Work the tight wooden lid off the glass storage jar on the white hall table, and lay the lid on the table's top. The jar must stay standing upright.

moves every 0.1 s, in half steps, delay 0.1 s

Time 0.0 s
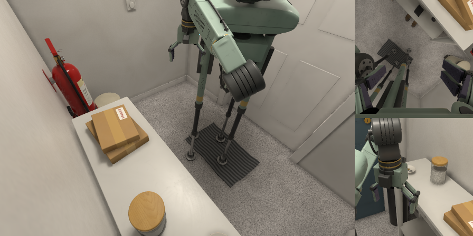C548 R511601429497600498402498519120e548574354

hold
R499502487
R495504468497502501500
R489506443494504501500
R483508420492504502500
R481510404489504502500e542536472
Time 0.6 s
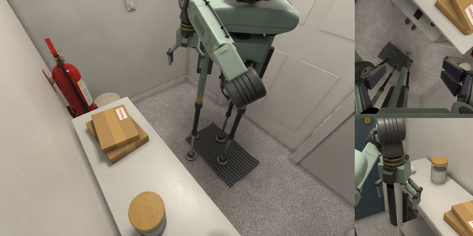C548 R509602420497600496402498521120e549578351

R482512395488504504500e571518479
R482510395488504504500e582506487
R480510394488504504500e578506491
R478510393488504504500e569506497
R478510393488504504500e575492506
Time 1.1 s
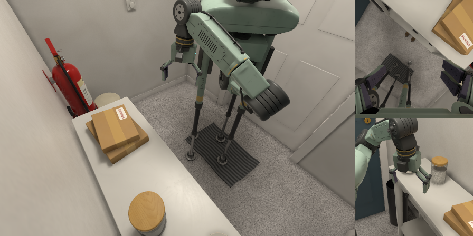C548 R504605393494599487403497525120e565584345

R480510394488504504500e576480516
R482510395486506503500e559488512
R480510394488506504500e547492512
R478510393488504504500e534500506
R480510392487504506500e521514497
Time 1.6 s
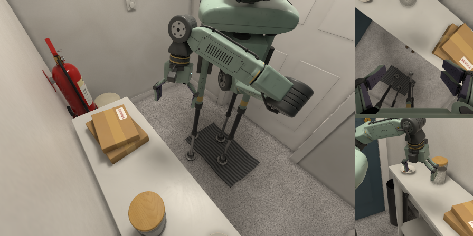C548 R498608365491597478405498530120e581583347

R478510393487506506500e511524490
R479510396488506504500e505522492
R480510394488504504500e503522492
R478510393485504505500e501520491
R478510393485504505500e498518492
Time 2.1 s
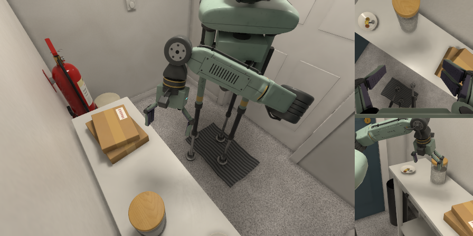C548 R493611336487594469406498534120e584588346

R478510393488506504500e495516492
R480510394488506504500e493516493
R478510393488504504500e488516492
R477510395488504504500e484516492
R479510396485506505500e482516491
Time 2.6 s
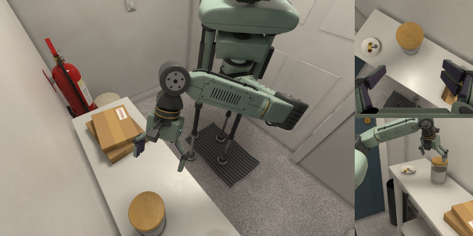C548 R487614308483591461408499538120e581592343

R480508399485506505500e479526489
R484506418490504505500e480526490
R487506439493502503500
R491502463494500501500
R495500485494500501500
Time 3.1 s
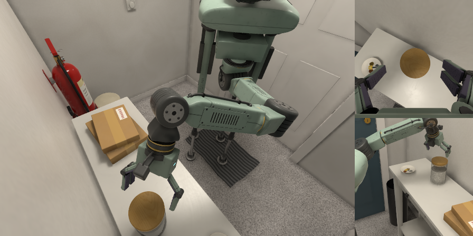C548 R483616287479587455409500542120e576597341

hold
hold
hold
hold
R496518500
R493538500
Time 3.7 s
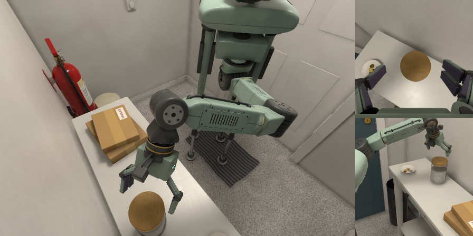C548 R483616286479586454409500542120e575598341

R489556498
R492560495
R493556493
R495542492
R496524495
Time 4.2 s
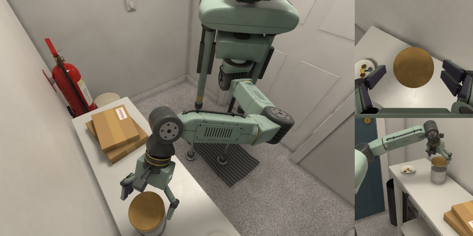C548 R481629285479586454409500542120e576605339

hold
hold
hold
R500500500500500500460
R500500500500500500460
R500500500500500500460
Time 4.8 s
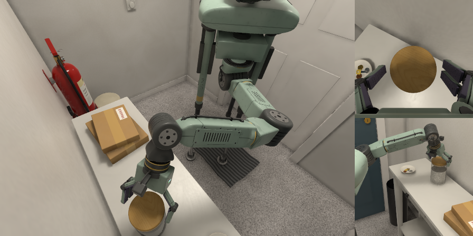C548 R480633285479586454409500542120e576607339

R500500500500500500460
R500500500500500500460
R500500500500500500460
R499500502500500500490
R499500502500502500490
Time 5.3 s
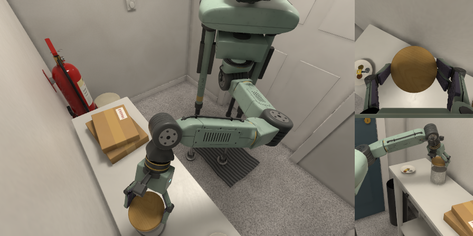C548 R481632284479586453409500542098e576607339

R499500502502504501490e502492501
R499498502502510501500e511496502
R500498500500514500500
R501496498500516500500
R501490498500514500500
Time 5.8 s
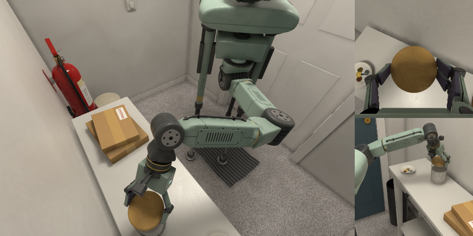C548 R480632285476586455412500547098e577606339

R500480500
R500472500
R500464500
R500470500
R500484500
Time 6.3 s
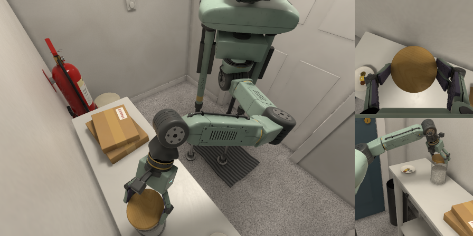C548 R480626285473586457415500553098e577605339

hold
hold
R501500520
R502500544
R505498570e521492504
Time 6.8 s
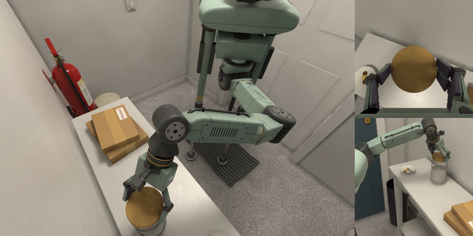C548 R480625286473586457415500553098e577604339

R505498591e529490507
R506504601e525490506
R504516600
R504544586
R502572563
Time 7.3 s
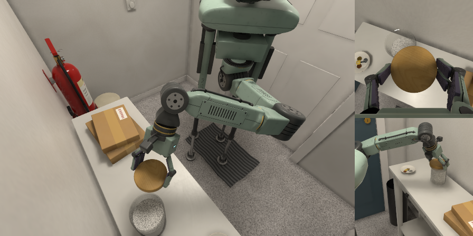C548 R482626310473585456415500553098e584602341

R501596536
R501604513e510550495
R501606503e514548497
R502600501
R500580500
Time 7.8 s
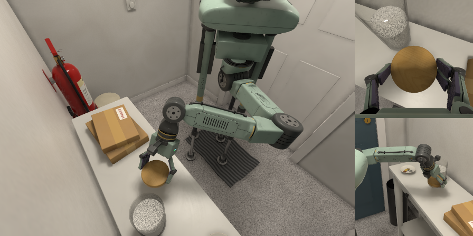C548 R482650318473586457415500552098e587614340

R500562500
R501542503
R501530503
R500516500
hold
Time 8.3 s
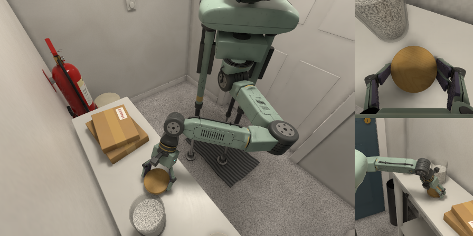C548 R482665319473586457415500553098e588622339

hold
R500502500500500500522
hold
R500500500
hold
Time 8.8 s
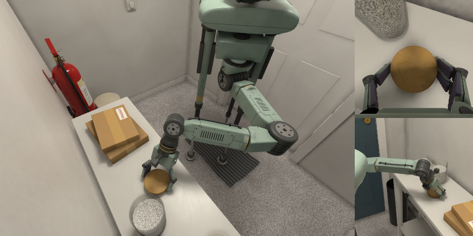C548 R482666318473586457415500553105e588623339

hold
hold
R502490501
R504474505
R507450512
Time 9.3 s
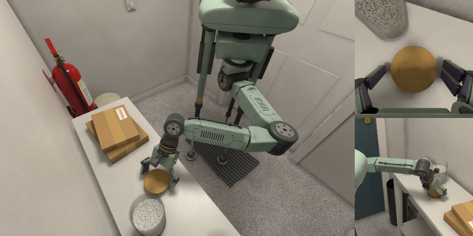C548 R482665319473586457415500553120e589622339

R511428516
R513414520e507452504
R512412522e504450505
R510422518e501454506
R507446512
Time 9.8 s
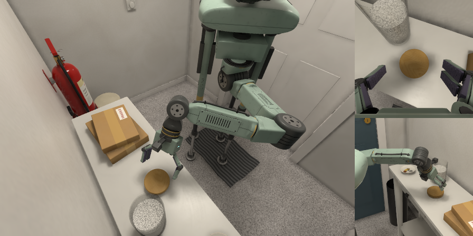C548 R485646323473586456415500553120e590612340

R505466508
R502484504
hold
hold
hold
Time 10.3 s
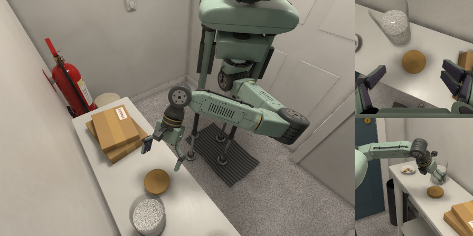C548 R486638325473586457415500553120e590608341

hold
hold
hold
hold
hold
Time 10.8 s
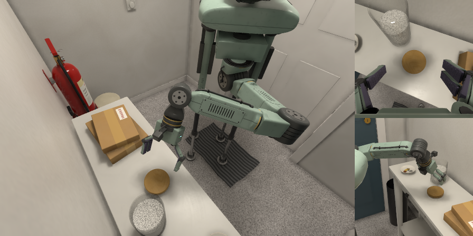C548 R486638325473586457415500553120e590608341

hold
hold
hold
hold
hold
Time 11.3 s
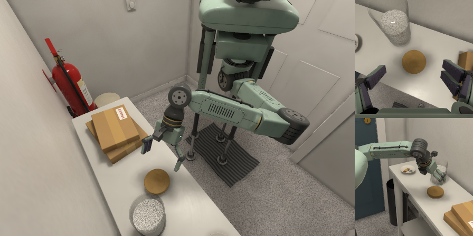C548 R486638325473586457415500553120e590608341

done
